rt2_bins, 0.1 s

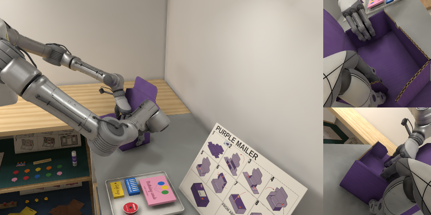R 599 -106 27, -2 22 -97, -8 97 23, 28, tips 17 40 132, 25 81 135, 6 87 135, -11 92 131. L 613 109 17, -13 7 -99, -17 98 10, 0, tips 17 -39 134, 25 -53 134, 6 -54 133, -11 -56 130. Base. Camera 5 -1250 817, 49 76 -43, 85 -52 3

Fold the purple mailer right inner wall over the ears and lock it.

0 128 127 128 128 128 128 232 128 129 128 128 127 128 128 128 128 128 127 128 128 128 128 128 128 128 255 128 128 128 128 128 128 128 128 128 128 128 128 128 128 128
